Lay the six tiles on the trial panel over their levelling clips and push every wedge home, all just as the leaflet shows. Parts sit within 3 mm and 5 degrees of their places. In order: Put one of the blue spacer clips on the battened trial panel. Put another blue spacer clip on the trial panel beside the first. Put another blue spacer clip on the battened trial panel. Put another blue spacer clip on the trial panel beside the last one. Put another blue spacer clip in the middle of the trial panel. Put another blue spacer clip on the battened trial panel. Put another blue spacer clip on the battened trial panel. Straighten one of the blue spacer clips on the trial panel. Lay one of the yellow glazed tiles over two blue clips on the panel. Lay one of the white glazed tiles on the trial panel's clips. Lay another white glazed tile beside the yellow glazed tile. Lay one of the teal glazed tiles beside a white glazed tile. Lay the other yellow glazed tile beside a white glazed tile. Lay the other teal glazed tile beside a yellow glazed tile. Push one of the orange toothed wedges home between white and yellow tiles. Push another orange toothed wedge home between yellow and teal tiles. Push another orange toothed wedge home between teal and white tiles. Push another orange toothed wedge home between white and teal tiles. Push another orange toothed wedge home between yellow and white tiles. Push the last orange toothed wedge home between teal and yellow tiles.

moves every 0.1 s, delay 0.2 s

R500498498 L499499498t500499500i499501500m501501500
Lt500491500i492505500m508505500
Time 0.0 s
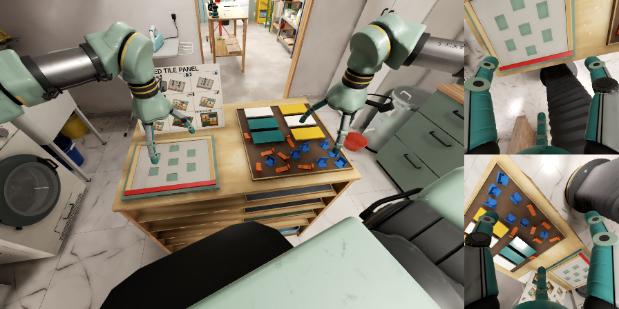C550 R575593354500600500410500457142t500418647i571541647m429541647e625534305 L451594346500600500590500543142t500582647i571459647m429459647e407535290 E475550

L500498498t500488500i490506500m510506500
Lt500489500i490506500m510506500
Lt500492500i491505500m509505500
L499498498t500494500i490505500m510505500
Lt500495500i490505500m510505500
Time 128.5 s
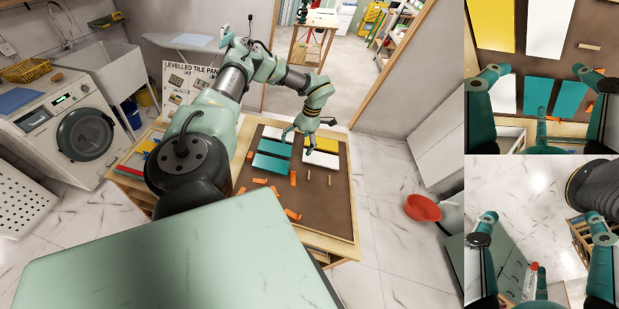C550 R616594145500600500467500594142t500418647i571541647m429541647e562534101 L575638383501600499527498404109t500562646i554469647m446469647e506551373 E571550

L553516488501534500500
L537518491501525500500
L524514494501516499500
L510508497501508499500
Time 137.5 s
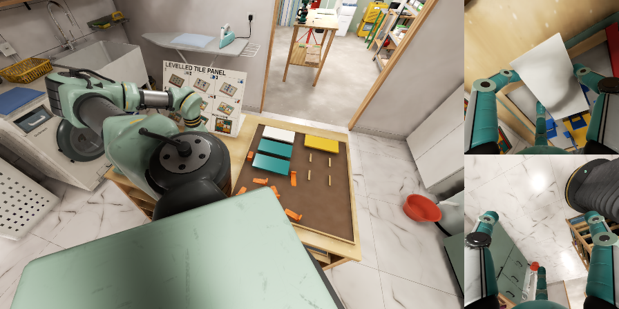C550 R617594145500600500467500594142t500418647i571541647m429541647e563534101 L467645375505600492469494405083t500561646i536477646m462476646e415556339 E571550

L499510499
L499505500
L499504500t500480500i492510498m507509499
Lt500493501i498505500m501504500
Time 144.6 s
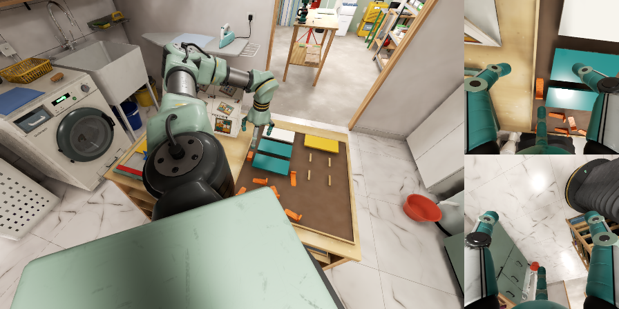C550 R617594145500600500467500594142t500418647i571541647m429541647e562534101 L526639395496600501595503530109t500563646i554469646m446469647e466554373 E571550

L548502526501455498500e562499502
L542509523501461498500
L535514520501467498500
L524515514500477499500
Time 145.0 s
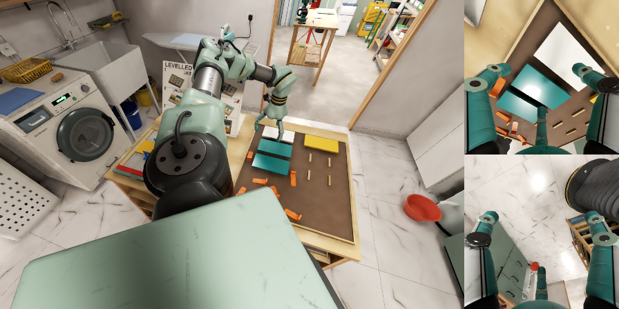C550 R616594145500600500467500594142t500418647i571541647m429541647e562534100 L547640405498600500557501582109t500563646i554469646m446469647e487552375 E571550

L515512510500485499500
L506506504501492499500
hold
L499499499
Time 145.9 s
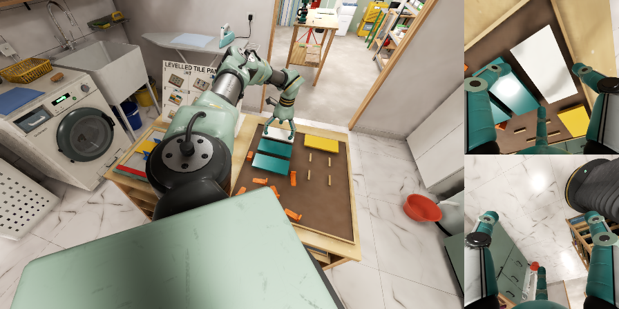C550 R616594145500600500467500594142t500418647i571541647m429541647e562534101 L556645411500600500531500595109t500563646i554469646m446469647e503557374 E571550

L499506499500501500500
L500513499
L500518499500502500500
L500517499500501500500t500496500i495503500m504502500
L499512500t500495500
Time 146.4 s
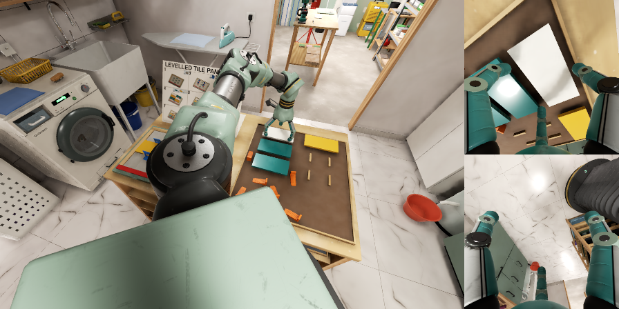C550 R616594145500600500467500594142t500418647i571541647m429541647e562534101 L556648411500600500531500595109t500563646i554469646m446469647e504558374 E571550

L499507499i494503500m504503500
L499503499t500502500i495503500m504503500
L499502499i495504500m504503500
L499502499i495504501m499500500
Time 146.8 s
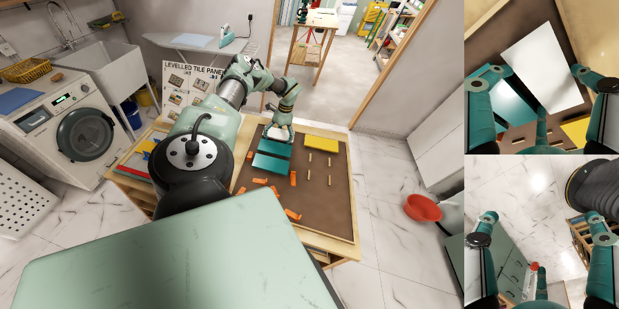C550 R616594145500600500467500594142t500418647i571541647m429541647e562534100 L556653411500600500532500595101t500560646i549471646m449471646e506561373 E571550

Li495504501m499499500
Lt500492500i492505500m508505500
Lt500484500i485510498m518510499
Lt500479499i478513496m525514497
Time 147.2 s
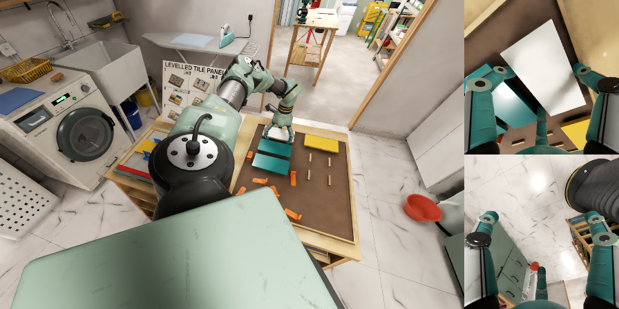C550 R616594145500600500467500594142t500418647i571541647m429541647e562534101 L556654411500600500532500595099t500562646i545473647m450471647e506562373 E571550

Lt500479499i481514496m519513497
Lt500474497i482516495m515515496
Lt500475498i488517496m509515497
Lt500476498i489518496
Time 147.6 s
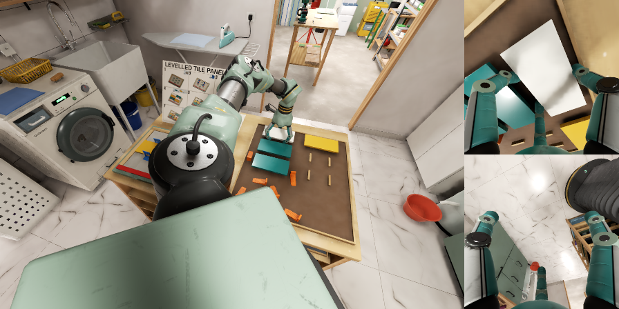C550 R616594145500600500467500594142t500418647i571541647m429541647e562534100 L556654411500600500532500595082t500560646i535474646m465474646e506562373 E571550

Li489519496m508516497
Li490520496m508517497
L499498499
L498493498i491520496m507517497
L495487495
L486476488i492520496m506516497
L476467478
L462465467i493520496m505516497
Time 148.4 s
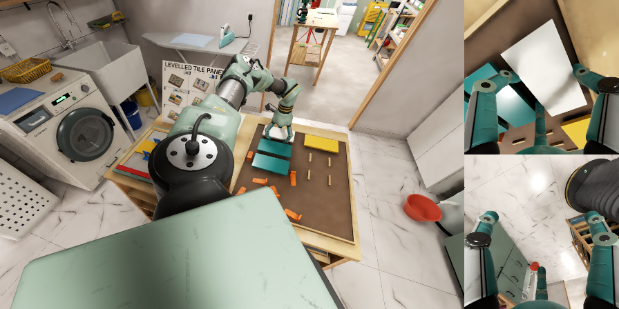C550 R616594145500600500467500594142t500418647i571541647m429541647e562534100 L555653410500600500532500595082t500560646i535476646m464476646e505561373 E571550

L451468458
L441478455500500500500i493520496m503516497
L437487455
L434495460500500500500m503517498
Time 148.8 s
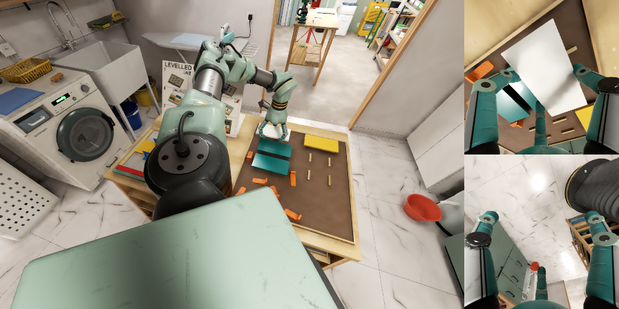C550 R616594145500600500467500594142t500418647i571541647m429541647e562534100 L544642400500600501532499595082t500561646i535476646m464476646e484553375 E571550

L433498465
L432498472500500500500e431513472
L432498477e433512467
L432498483501500500500e438510463
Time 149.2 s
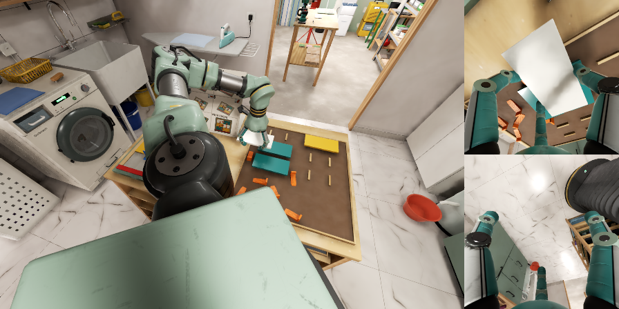C550 R616593145500600500467500594142t500418647i571541647m429541647e562534101 L521639385501600501532498595082t500561646i535477646m463477646e456555370 E571550

L432499488e442504460
L431499494
L432499499500499500500
L432498506
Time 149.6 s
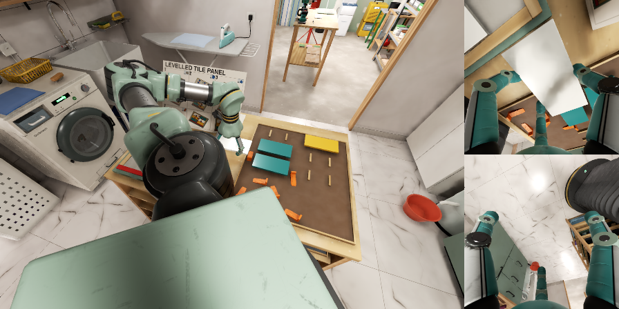C550 R617594145500600500467500594142t500418647i571541647m429541647e563534101 L496639379501600502532497595082t500561646i535477646m463477646e432559356 E571550

L432499511501500500500e466494461
L432498516501500500500
L431499520
L430499525
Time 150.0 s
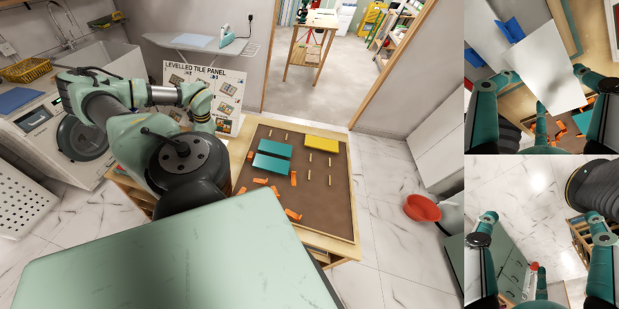C550 R617594146500600500467500594142t500418647i571541647m429541647e563534101 L472639380501600503532497595082t500561646i535477646m463477646e417557341 E571550

L430499530501500500500e490499485
L431498534502500500500
L432499537
L439499537
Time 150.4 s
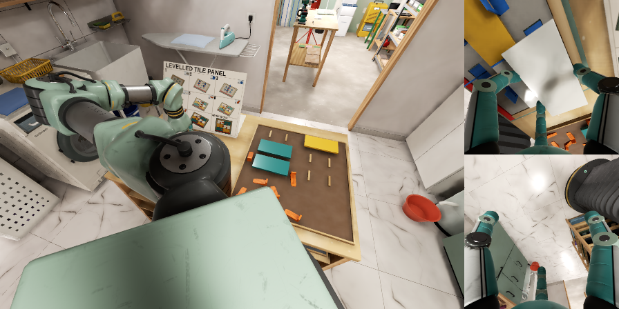C550 R617594146500600500467500594142t500418647i571541647m429541647e563534101 L447640389501600503532497595082t500561646i535477646m463477646e410555333 E571550

L448501534501500500500
L462504526
L475506517
L487505508
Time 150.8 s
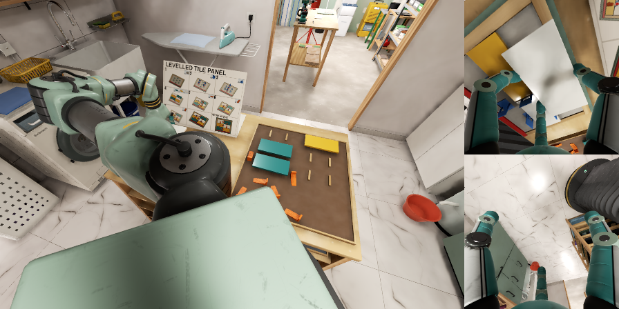C550 R617593146500600500467500594142t500418647i571541647m429541647e563534101 L426639401502600504531496595082t500561646i535477646m463477646e412556335 E571550

hold
hold
Lm503516497
hold
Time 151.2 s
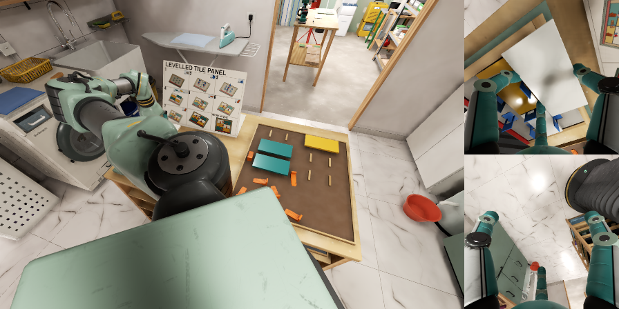C550 R617593145500600500467500594142t500418647i571541647m429541647e563534101 L417642406502600504531495595082t500561646i535477646m463477646e415558338 E571550

L499498499501500500500
hold
hold
L500498499
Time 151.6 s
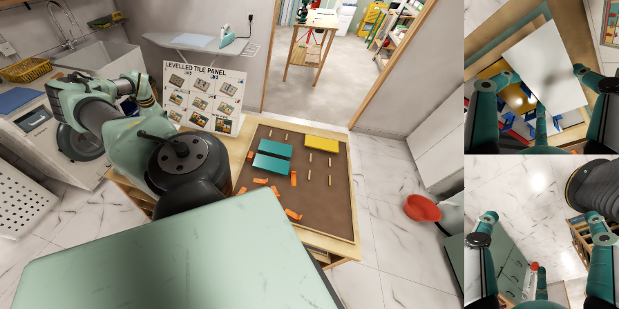C550 R617594145500600500467500594142t500418647i571541647m429541647e563534101 L417642407502600505531495595082t500562646i534477646m463477646e415558338 E571550

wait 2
L500505498e500507500
L500512497e500512499
L500518497500500501500
L501519498
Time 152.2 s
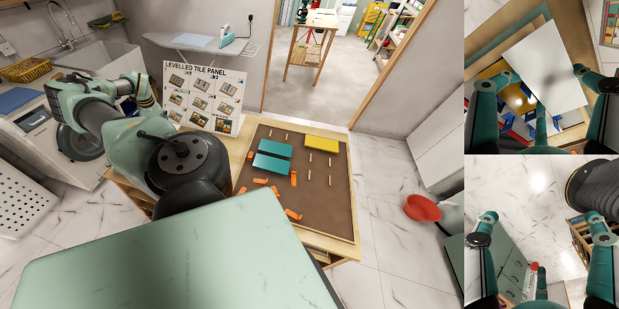C550 R617594145500600500467500594142t500418647i571541647m429541647e563534101 L417642407502600505531495595082t500562646i534477646m463477646e414559338 E571550

L502514498
L501509499
L501505499
L500504499t501480500i492511498m504508499
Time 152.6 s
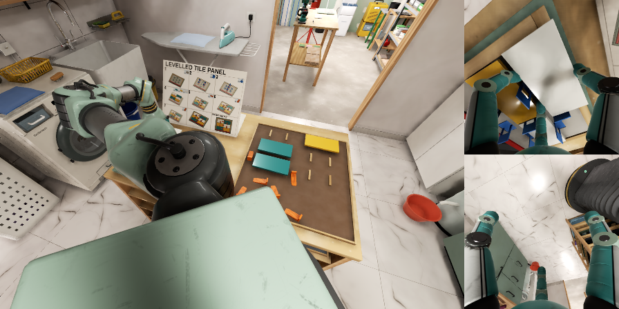C550 R617593145500600500467500594142t500418647i571541647m429541647e563533101 L418649406501600505531495595082t500562646i534477646m463477646e415563338 E571550

Lt500493501i498505500m501504500
Lt500501500i501500500m499500500
Lt500502500i503500500m498499500
Lt500502500i504499500m496498501
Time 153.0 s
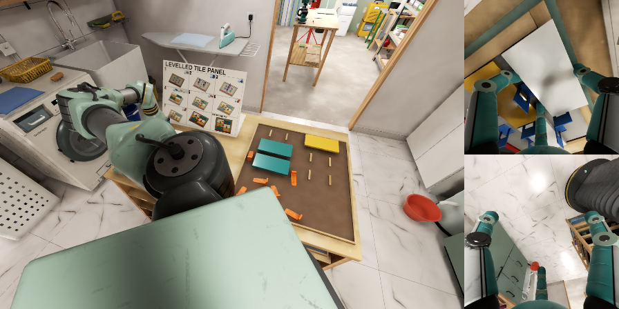C550 R617593145500600500467500594142t500418647i571541647m429541647e563533101 L418651406501600505531495595082t500562646i534476646m463477646e416564339 E571550

Lt500503500i505498500m495497501
Lt500509500i520491500m481490501
Lt500506500i519492500m478489500
Lt500501500i513495500m477489499
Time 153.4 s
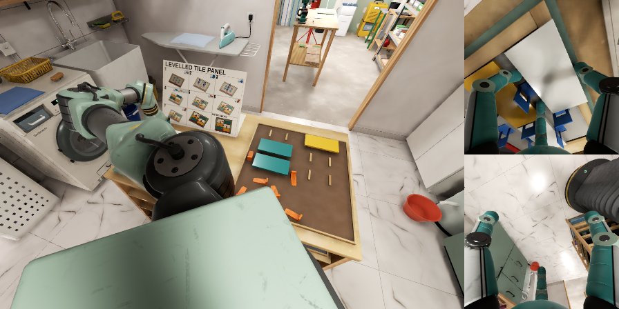C550 R617593146500600500467500594142t500418647i571541647m429541647e563533101 L418651406501600505531495595086t500565646i536475646m463476646e416564339 E571550

Lt500494501m482492498
Lt500492501i501500500m489496498
Lt500493501m494498499
Lt500496500i500501500m499499499
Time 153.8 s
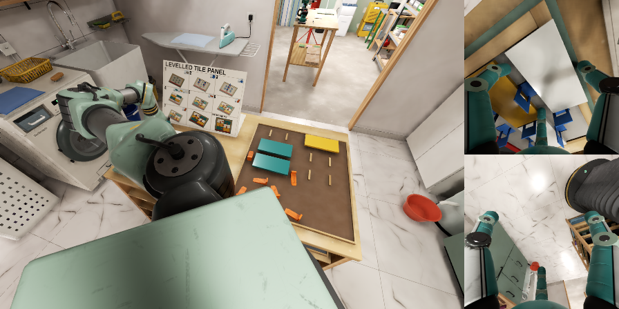C550 R617593146500600500467500594142t500418647i571541647m429541647e563533101 L418651406501600505531495595118t500569646i554468646m441466646e416564339 E571550

L499500499m502500500
L499500499500501499500m504501501
Lt500499500m506502501
L499499500499500500500i500502501m507502501
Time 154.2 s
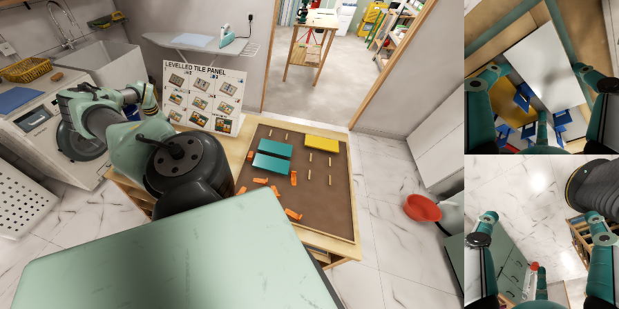C550 R617593146500600500467500594142t500418647i571541647m429541647e563533101 L418651406500600505531495595116t500563647i554468646m436465645e416564339 E571550

L500495502495500501500m507502501
L501491504490500502500m507502501
L501489502489500503500i500499500m504502501
L499492497491500503500i500499500
